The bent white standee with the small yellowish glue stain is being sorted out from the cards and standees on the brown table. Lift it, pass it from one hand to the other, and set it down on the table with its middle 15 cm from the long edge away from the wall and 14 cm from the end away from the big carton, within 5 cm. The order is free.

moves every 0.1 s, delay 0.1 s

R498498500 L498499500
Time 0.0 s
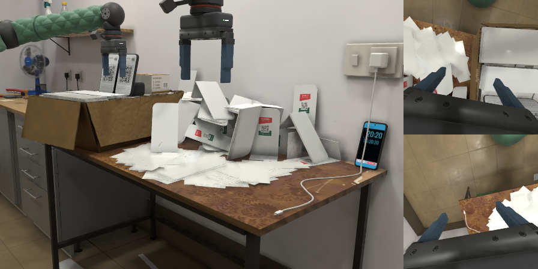C512 R502512445500600500432500574110e427473344 L420518602500600500432500574110e300479642

L502501499502499499500
L508504499504496498500
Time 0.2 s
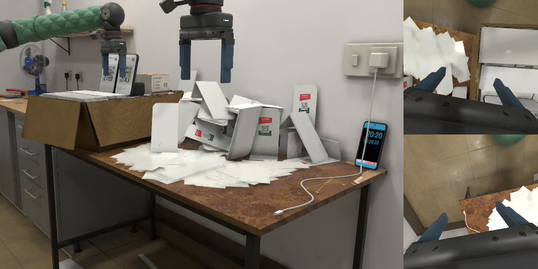C512 R502512445500600500432500574110e427473344 L420518602500600500432500574110e300479642

L515508497507493497500
L520512497509491496500
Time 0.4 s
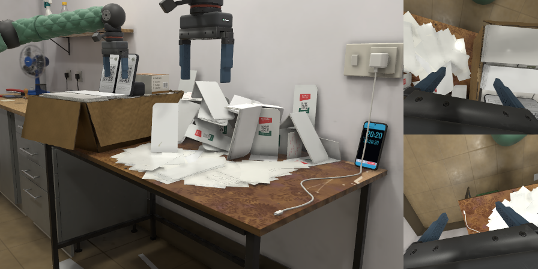C512 R502512445500600500432500574110e427473344 L422519601501600504430498571110e302479641

L524515496511489495500
L525515496512487494500
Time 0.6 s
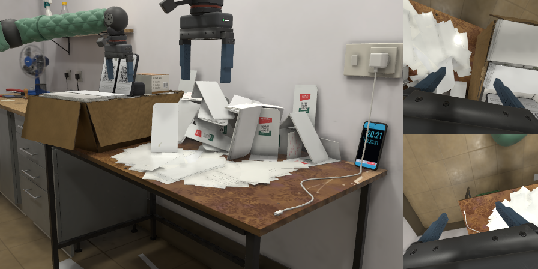C512 R502512445500600500432500574110e427473344 L427523601504599511425496566110e305478639

L527516495513487493500e532494482
L527516494513487493500
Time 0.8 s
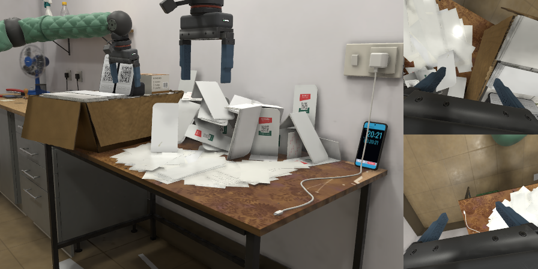C512 R502512445500600500432500574110e427473344 L434527599507597523417493555110e313476635

L526517494514487493500
L526517495514487494500
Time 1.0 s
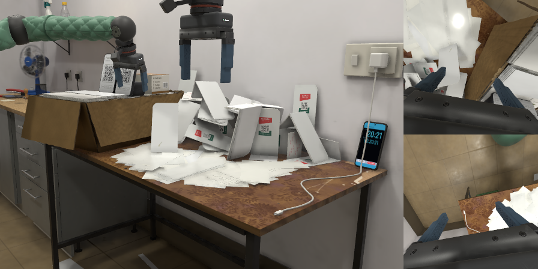C512 R502512445500600500432500574110e427473344 L440531598509594533412492546110e319474631

L525517495513487494500
L525517495513487493500
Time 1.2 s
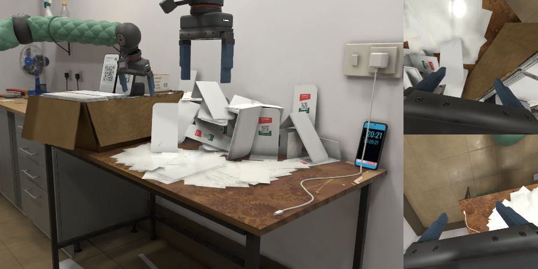C512 R502512445500600500432500574110e427473344 L445534597509591541408491539110e322474629

L524517496513487493500e539504472
L524517496513487494500e541506469
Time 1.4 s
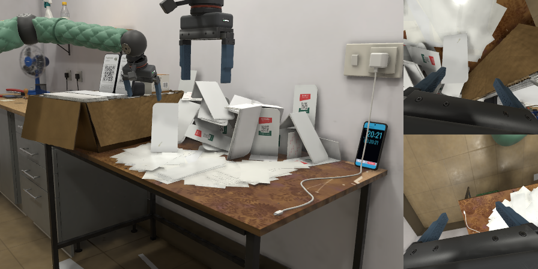C512 R502512445500600500432500574110e427473344 L450538596509586550405493529110e329474624

L524517497513487494500e541509468
L523519499513487494500
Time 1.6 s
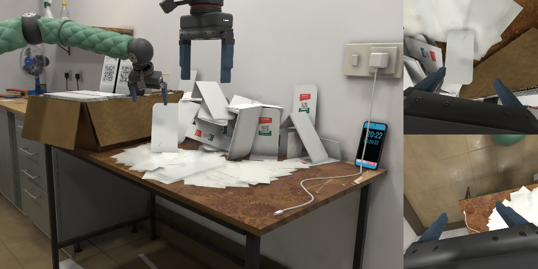C512 R502512445500600500432500574110e427473344 L456542596507581558402494519110e336474618

L520519501512488494500
L517519504511489495500
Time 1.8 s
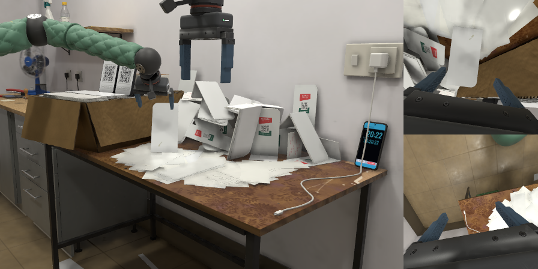C512 R502512445500600500432500574110e427473344 L462547596503574568400498507110e347477610

L512517506508492496500
L507514508504497498500
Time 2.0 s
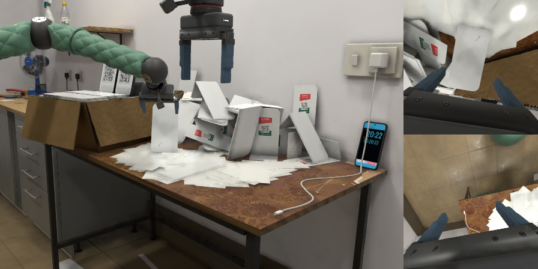C512 R502512445500600500432500574110e427473344 L465551597501570572400500501110e350479608

L503510508
hold
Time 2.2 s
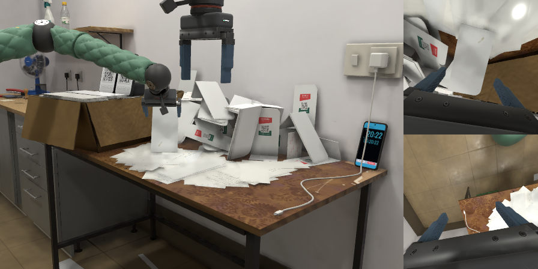C512 R502512445500600500432500574110e427473344 L466554598500568573400501500110e352482606

hold
hold
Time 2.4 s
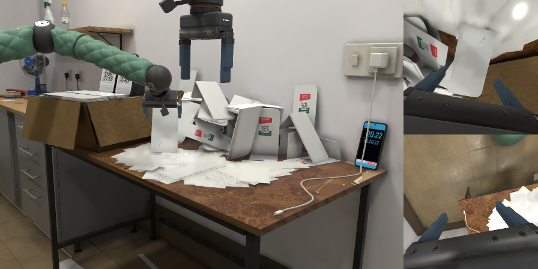C512 R502512445500600500432500574110e427473344 L466554599501568573400501500110e352482606

L499499499
hold
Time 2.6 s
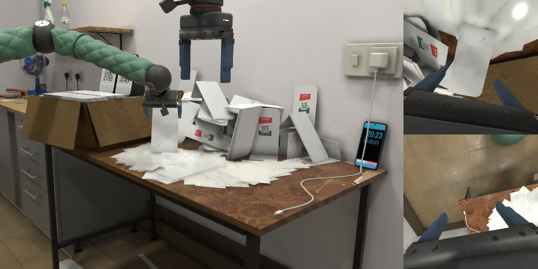C512 R502512444500600500432500574110e427473344 L466554599501568573400501500110e352482606

Le506503494
L497497501
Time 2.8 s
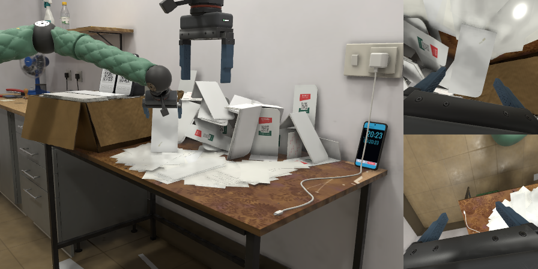C512 R502512445500600500432500574110e427473344 L466555599501568573400501500110e352483606

L497497500
hold
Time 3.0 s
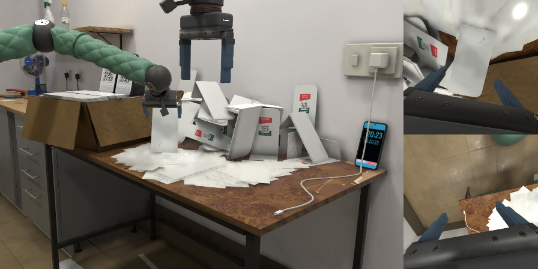C512 R502512445500600500432500574110e427473344 L466554599501568573400501500110e352481606

hold
L499499501
L499504507501500499500
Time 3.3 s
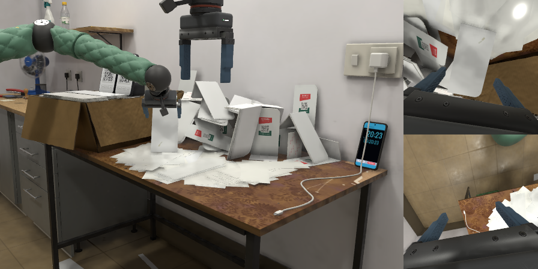C512 R502512445500600500432500574110e427473344 L466554599501568573400501500110e352481606

L499511514501501499500
L499516519
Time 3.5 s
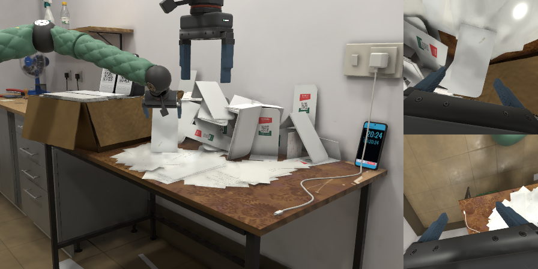C512 R502512445500600500432500574110e427473344 L466555600501568574400501500110e352482606

L499518521
L499517521
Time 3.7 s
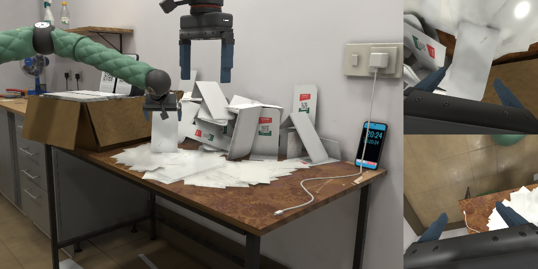C512 R502512445500600500432500574110e427473344 L466559604502568574400502501110e351484608

L498516519e504515501
L499511514
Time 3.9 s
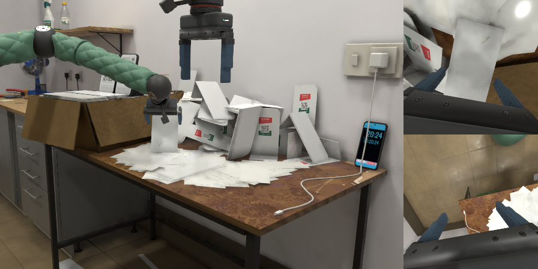C512 R502512445500600500432500574110e427473344 L466564609502568574400502501110e351488610

L499507510
L499504506
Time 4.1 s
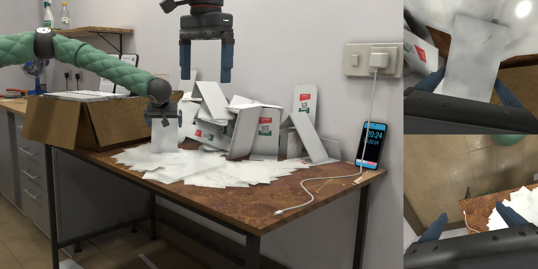C512 R502512445500600500432500574110e427473344 L466566612502568574400502501110e350489611

hold
hold
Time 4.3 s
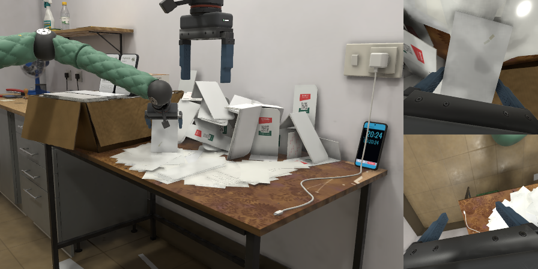C512 R502512445500600500432500574110e427473344 L466567613502568574400502501110e350489611

hold
hold
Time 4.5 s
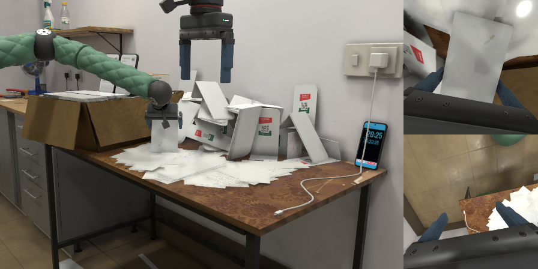C512 R502512445500600500432500574110e427473344 L466567613502568574400502501110e350489611

hold
L498497499
hold
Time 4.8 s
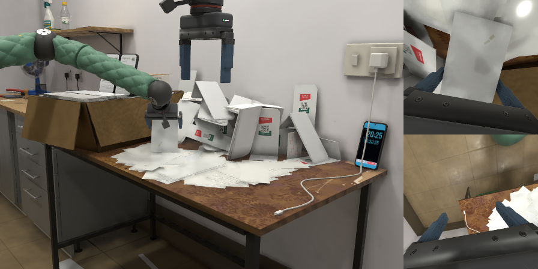C512 R502512445500600500432500574110e427473344 L466567613502568574400502501110e350489611

hold
hold
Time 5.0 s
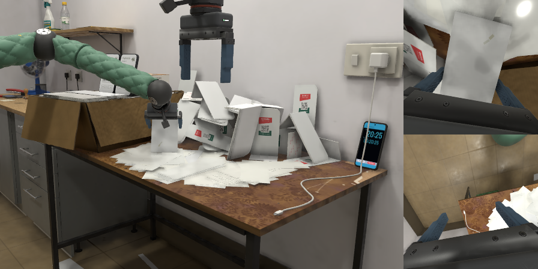C512 R502512445500600500432500574110e427473344 L466567613502568574400502501110e350489611

L499499500500500500497
hold
hold
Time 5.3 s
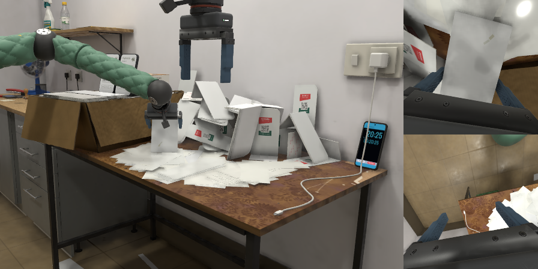C512 R502512445500600500432500574110e427473344 L466567613502568574400502501108e350489611

L499498500500500500497
hold
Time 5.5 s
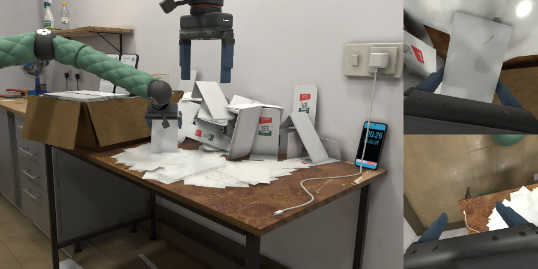C512 R502512445500600500432500574110e427473344 L466567613502568574400502501104e350489611

L498498500500500500497
hold
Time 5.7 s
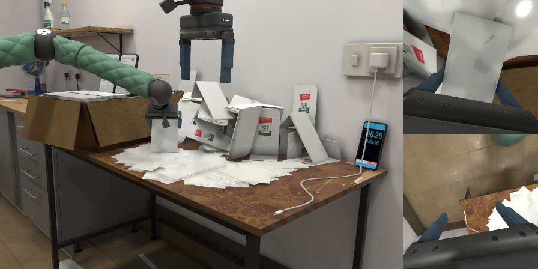C512 R502512445500600500432500574110e427473344 L466567613502568574400501501102e350489611

L498498501500500500497
hold
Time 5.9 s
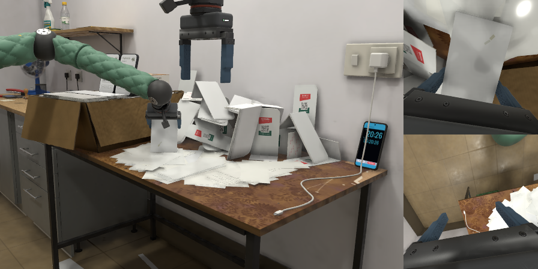C512 R502512445500600500432500574110e427473344 L466567613502568574400501501102e350489611

L499498500
hold
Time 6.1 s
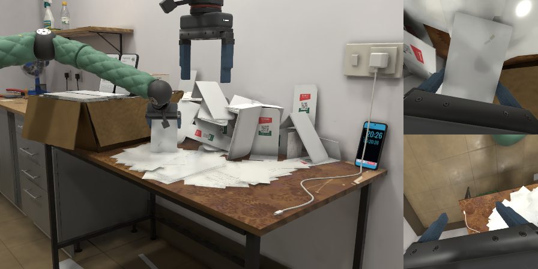C512 R502512445500600500432500574110e427473344 L466567613502568574400501501102e350489611

hold
hold
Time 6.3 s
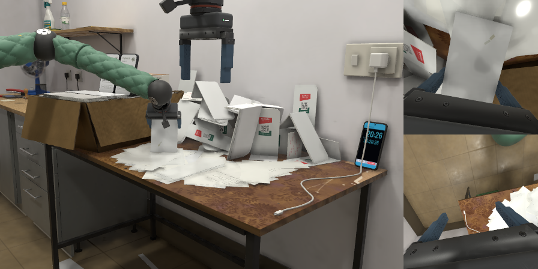C512 R502512445500600500432500574110e427473344 L466567613502568574400501501102e350489611

R500497506501499500460 L499487495500501499500
R501497514502498500460 L501475490500503499500
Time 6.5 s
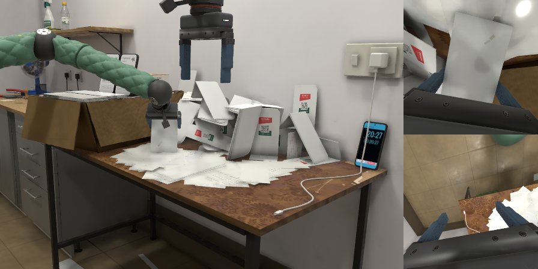C512 R502512445500600500432500574110e427473344 L466567613502568574400501501102e350489611

R502496522504496501460 L504469486500509500500e501486494
R504495528507494502460 L507472483500514500500e499485495
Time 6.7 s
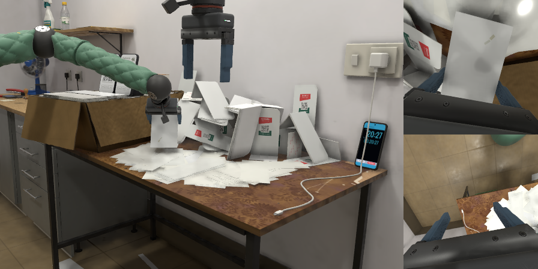C512 R503512450499600503430497571078e428470347 L467560609506568573400502507102e349485611

R505494533508493502466 L510473478501518500500e498486496
R505495535509492502500 L512477476501519500500e499490496
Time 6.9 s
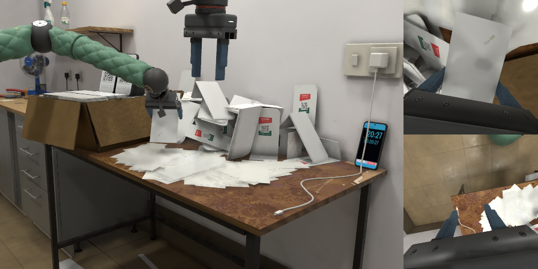C512 R505511457497600508427492568044e430467351 L470554605516567573402502520102e347480610

R505495536509491502500 L513480474500519500500e500492496
R505495536509491502500 L514482473500520499500e501495497
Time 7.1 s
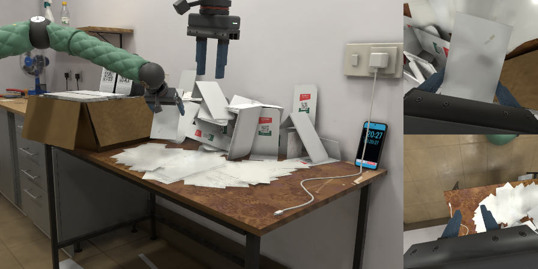C512 R506510463495599513424488563044e432466353 L472551601523567571405501530102e347478610

R505494536509492502500 L515484472500520499500e503497496
R505495537509492502500 L516486470500520500500
